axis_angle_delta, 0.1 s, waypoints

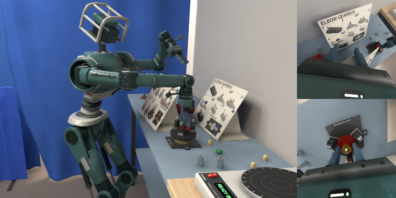R 553 -113 114, -1 -1 -100, -45 89 0, 37. L 443 279 367, 70 -12 -70, -17 -99 1, 50. Base. Camera 906 -1562 580, -34 91 -23, 93 36 3

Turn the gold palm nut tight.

right position: 0.0 -0.1 0.1; rotation: 0.07 -0.03 1.00 6.5; gripper: 0.0
left position: -0.1 0.0 0.1; rotation: 0.33 0.94 0.07 0.5
base: 0.0 0.0 0.0
